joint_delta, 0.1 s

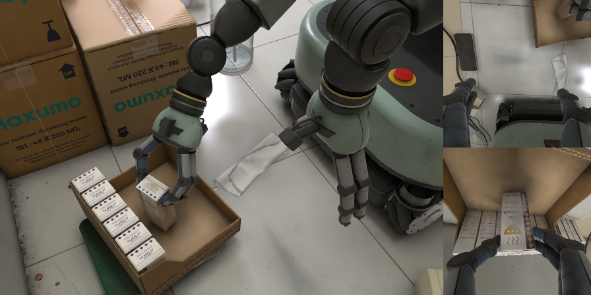R joints -9 58 141 42 -22 -143, 665 -7 143, 59 35 -73, -48 87 3, 44, tips 0 -31 145, 12 30 147, -12 30 146. L joints -2 75 4 0 -75 92, 459 154 259, 0 0 -100, 0 -100 0, 126, tips 0 75 145, 12 -74 147, -12 -74 147. Torso joints 106. Camera 737 391 722, -29 -57 -77, -89 45 0

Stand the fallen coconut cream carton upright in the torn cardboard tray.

R509475503661524321486t500520494i500483496m500485496
